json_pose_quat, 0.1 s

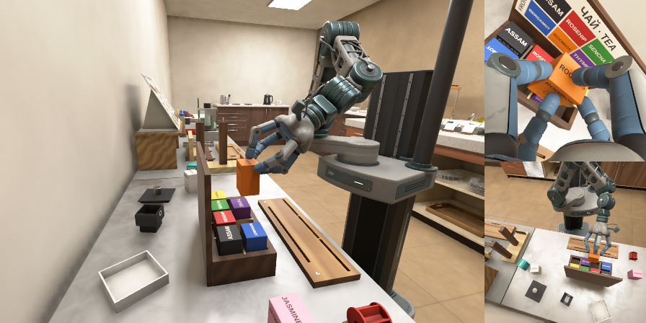R 561 60 215, 75 -24 -61, -30 -95 0, 50, tips 0 -34 157, 24 0 153, 0 35 157, -23 0 153. Camera 870 507 376, -49 -82 -28, -86 51 2
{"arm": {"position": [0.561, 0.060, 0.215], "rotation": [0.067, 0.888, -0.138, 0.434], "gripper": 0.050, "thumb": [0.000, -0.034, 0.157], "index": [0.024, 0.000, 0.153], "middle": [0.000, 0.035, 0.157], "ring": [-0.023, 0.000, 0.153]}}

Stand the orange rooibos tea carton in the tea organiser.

{"arm": {"position": [0.577, 0.081, 0.174], "rotation": [0.066, 0.888, -0.136, 0.434], "gripper": 0.036, "thumb": [0.000, -0.027, 0.155], "middle": [0.000, 0.023, 0.153]}}
